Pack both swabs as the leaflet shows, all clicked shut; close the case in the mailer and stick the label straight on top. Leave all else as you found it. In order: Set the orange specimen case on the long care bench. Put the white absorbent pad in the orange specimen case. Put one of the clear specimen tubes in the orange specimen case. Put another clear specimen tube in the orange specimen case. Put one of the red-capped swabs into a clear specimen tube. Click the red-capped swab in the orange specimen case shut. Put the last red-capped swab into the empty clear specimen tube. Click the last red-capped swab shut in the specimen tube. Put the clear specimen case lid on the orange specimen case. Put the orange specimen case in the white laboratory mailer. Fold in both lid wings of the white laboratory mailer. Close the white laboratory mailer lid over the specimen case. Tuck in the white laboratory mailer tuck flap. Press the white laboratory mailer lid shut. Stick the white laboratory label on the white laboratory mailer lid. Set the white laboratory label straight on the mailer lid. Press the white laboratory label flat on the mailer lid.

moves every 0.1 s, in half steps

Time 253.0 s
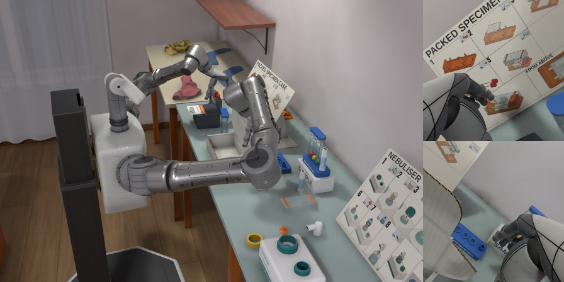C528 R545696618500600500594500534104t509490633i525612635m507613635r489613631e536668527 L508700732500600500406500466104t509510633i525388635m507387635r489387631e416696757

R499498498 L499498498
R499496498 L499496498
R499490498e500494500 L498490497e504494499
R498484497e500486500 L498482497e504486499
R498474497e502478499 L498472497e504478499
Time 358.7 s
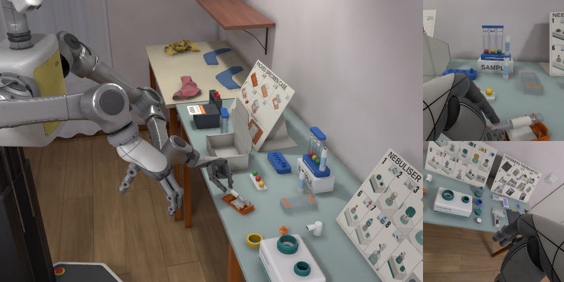C528 R467640452483598505595517472104t509490633i525612635m506613635r489613631e367581425 L514723580546579459422514439002t516463634i517438635m507451568r489454560e433679664

L495530504
L500524503
L500520503
L498512501
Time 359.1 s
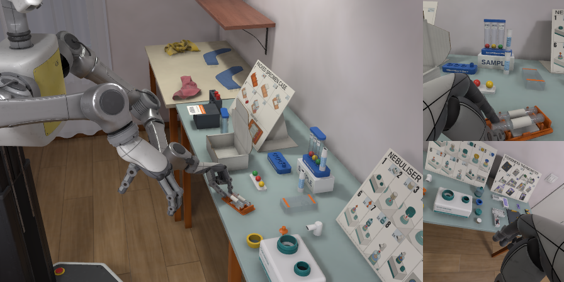C528 R467640452483598505595517472104t509490633i525612635m506613635r489613631e367581425 L514729580547577458422514439002t516463634i517438635m507451568r489454560e431681663

L498506501
hold
hold
L498498501
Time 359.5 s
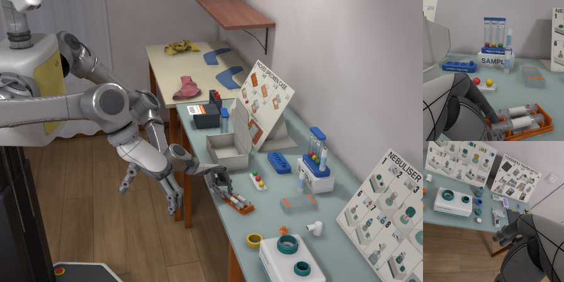C528 R467640452483598505595517472104t509490633i525612635m506613635r489613631e367581425 L514730580547577458422514438002t516463634i517438635m507451568r489454560e431681663

hold
Lt503486496i503514495
Lt501495499i501505499
Lt500501500i500499500
hold
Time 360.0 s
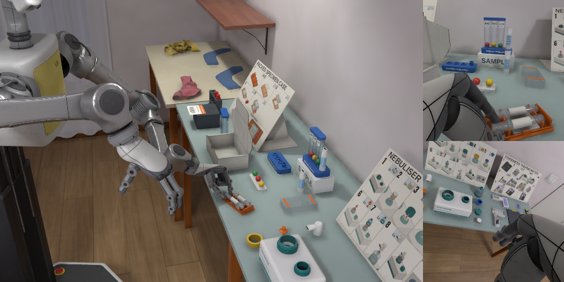C528 R467640452483598505595517472104t509490633i525612635m506613635r489613631e367581425 L514730580547577458422514438004t516464634i518437636m507451568r489454560e431681663

hold
Lt500501500i500499500
Lt499503500i499497500
Lt499504500i499496500
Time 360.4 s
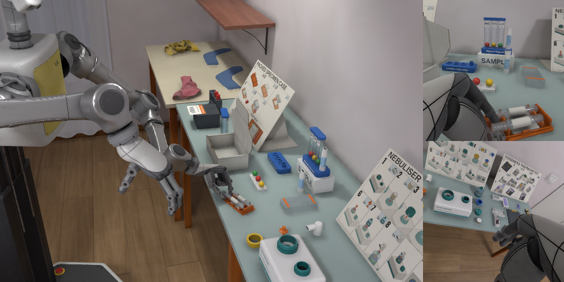C528 R467640452483598505595517472104t509490633i525612635m506613635r489613631e367581425 L514730580547577458422514438006t516466634i517436636m507451568r489454560e431681663

Lt500502500i499496500
Lt500499500
Li499498500
L497498500
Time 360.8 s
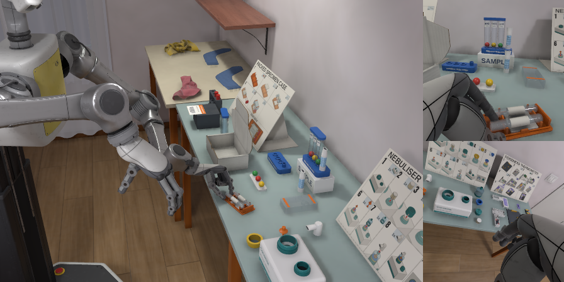C528 R467640452483598505595517472104t509490633i525612635m506613635r489613631e367581425 L514730580547577458422514438009t516467634i516433635m507451568r489454560e431681663

Li499499499
L496498501
L496498501
Li500501500
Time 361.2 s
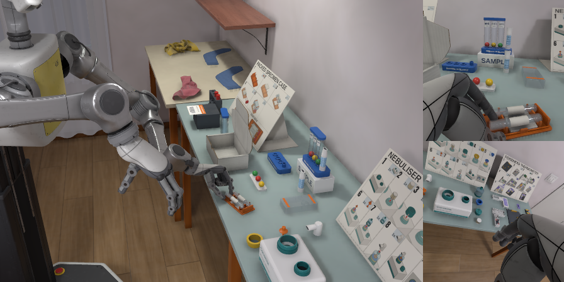C528 R467640452483598505595517472104t509490633i525612635m506613635r489613631e367581425 L514730580547577458422514438009t516467634i516431635m507451568r489454560e430681663

hold
Li500502500
hold
Li500502500
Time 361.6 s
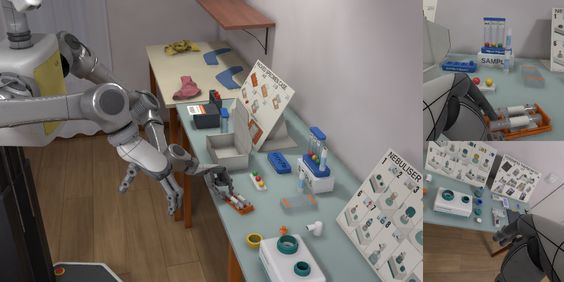C528 R467640452483598505595517472104t509490633i525612635m506613635r489613631e367581425 L514730580547577458422514438009t516467634i516432635m507451568r489454560e430681663

Li500502500
Li500502500
Li500502500
Lt500501500i499500500m500500501r500501501
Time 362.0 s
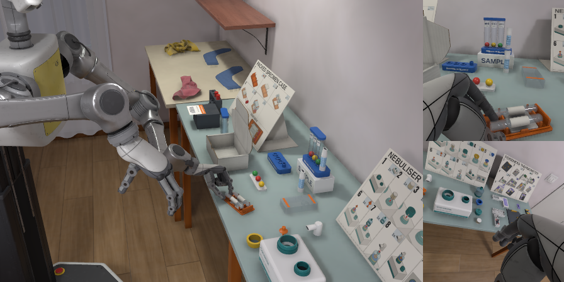C528 R467640452483598505595517472104t509490633i525612635m506613635r489613631e367581425 L514730580547577458422514438009t516467634i517433635m507451568r489454560e430681663

L495496506t499505500i499495500m500501505r500502505
L493492510i499493500m500501504r500503507
L488482518i499493500m500501508r500502507
L486468525m500500505r500501506e501486529
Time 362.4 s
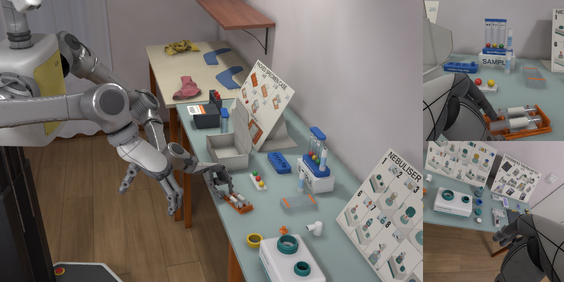C528 R467640452483598505595517472104t509490633i525612635m506613635r489613631e367581425 L513728582547577458422514439016t515471634i516427635m507453573r489457567e430681665

L490450537503502500500i500499500m500499504e508472541
L493438549510504503500i501502500m500500502e511462549
L496434567515504507500m500500502e513450559
L498434583520504510500m499500502e514438567
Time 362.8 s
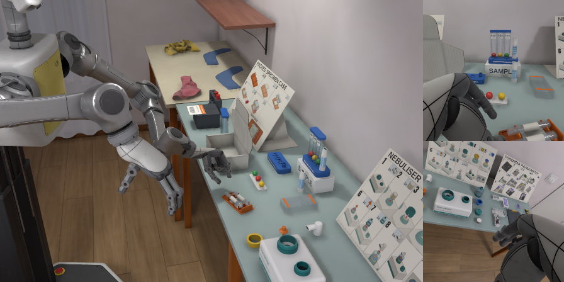C528 R467640452483598505595517472104t509490633i525612635m506613635r489613631e367581425 L511719589545580460421515440017t515472634i516426635m507453577r489457571e431674675

L499434592523504511500m499500502e511428571
L499432594524506510500m500500502e507424569
L500432596525506511500e504422566
L500432596525506511500m500500501e501418563
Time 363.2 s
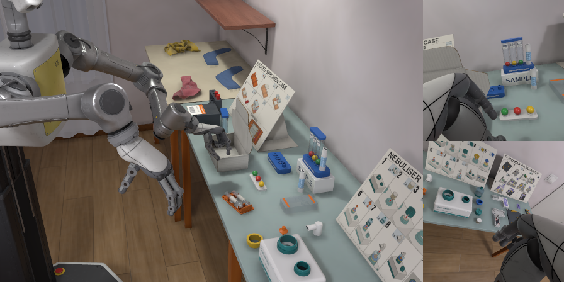C528 R467640452483598505595517472104t509490633i525612635m506613635r489613631e367581425 L510706609538588472418519446016t515472634i517426635m507453579r489457571e432659690

L501434593524506512500e496416560
L500436596524504512500e491416556
L500434596525504511500e489416550
L499434594524506510500e482416550
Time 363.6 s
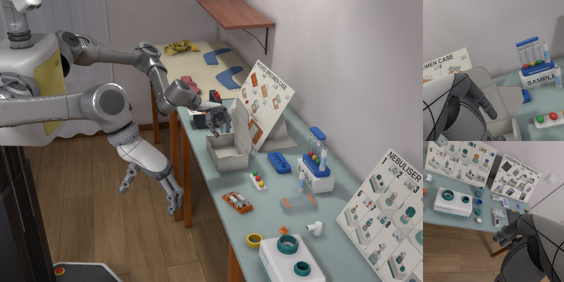C528 R467640452483598505595517472104t509490633i525612635m506613635r489613631e367581425 L510691631529595489414521453016t515472634i517427635m507453580r489457571e430641703

L499434594523506511500e477418546
L499434594524504512500e475422540
L501436593524504512500e476424532
L501436593525504511500
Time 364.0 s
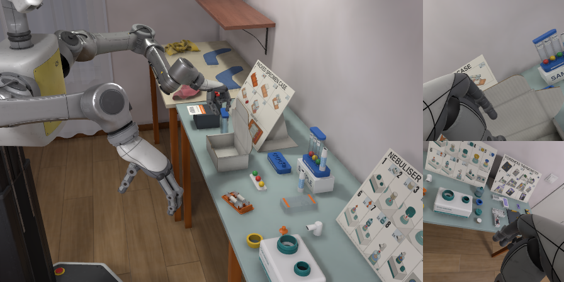C528 R467640453483598505595517472104t509490633i525612635m506613635r489613631e367581425 L510679649522598502411521459016t515472634i517427635m507453580r489457571e424625712

L499438594524506510500
L499444594524506510500
L500462596525504511500
L499484597525504511500
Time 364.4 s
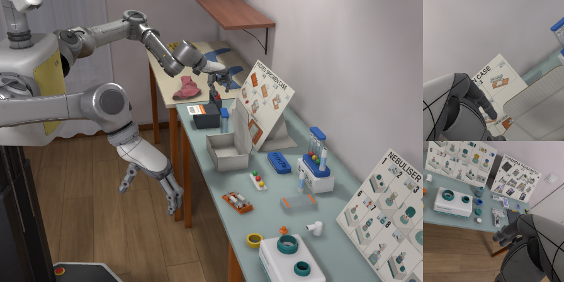C528 R467640453483598505595517472104t509490633i525612635m506613635r489613631e367581425 L510667672514597520408520467016t515472634i517427635m507453580r489457571e416613717

L499510602525506511500e472476515
L499528604525506511500
L498538603525506511500
L498542603527506510500
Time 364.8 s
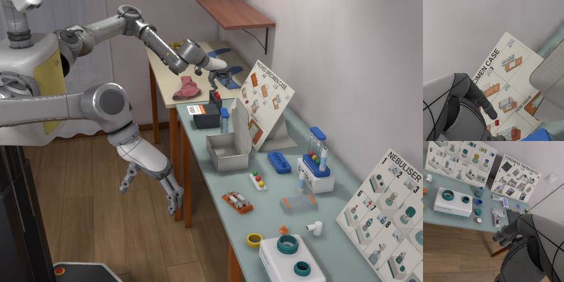C528 R467640453483598505595517472104t509490633i525612635m506613635r489613631e367581425 L509671693506593537405517475016t515472634i517427635m507453580r489457571e410610720

L499542604527506510500
L499540604527506510500
L499540604527506510500e494508502
L498540603528506512500
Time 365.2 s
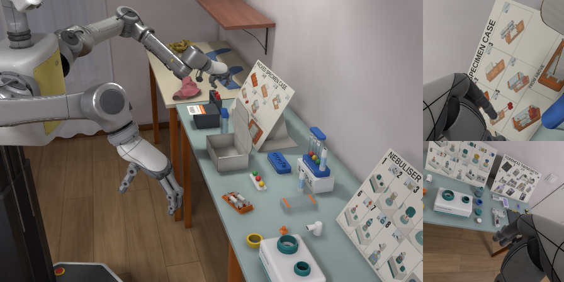C528 R467640453483598505595517472104t509490633i525612635m506613635r489613631e367581425 L509680716501584554402513482016t515472634i517427635m507453580r489457571e407611722

L498540603527506510500
L498540603525506511500
L499542604527506510500
L498542603527506510500
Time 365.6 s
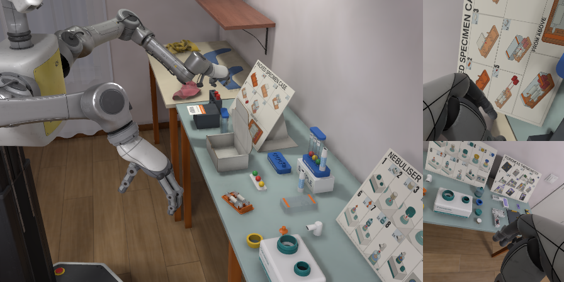C528 R467640453483598505595517472104t509490633i525612635m506613635r489613631e367581425 L508688739496572569401506488016t515472634i517427635m507453580r489457571e407615722

L497540598526506508500e508528494
L498536590524506510500e516528491
L499526567517504507500
L499518543512504503500
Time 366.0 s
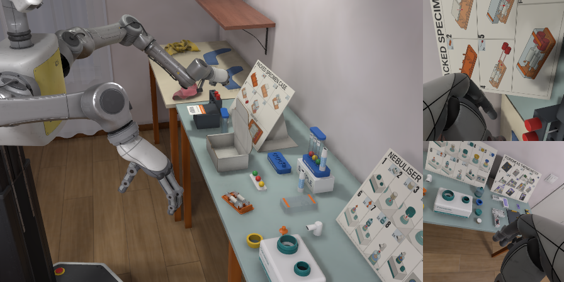C528 R467640453483598505595517472104t509490633i525612635m506613635r489613631e367581425 L508696758493560580400500492016t515472634i517427635m507453580r489457571e409621721

L498508521
hold
hold
L498496497500500500500
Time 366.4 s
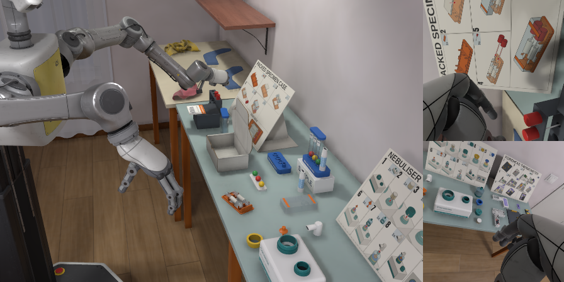C528 R467640453483598505595517472104t509490633i525612635m506613635r489613631e367581425 L508697761494557582400500493016t515472634i517427635m507453580r489457571e409622720

hold
hold
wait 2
L499498498
L498498497
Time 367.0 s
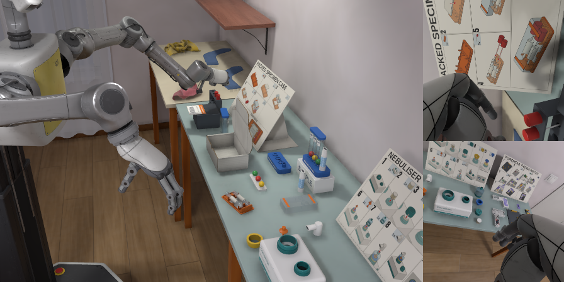C528 R467640453483598505595517472104t509490633i525612635m506613635r489613631e367581425 L508697760494557582400500493016t515472634i517427635m507453580r489457571e409622720

hold
hold
hold
L497506500
L497516500
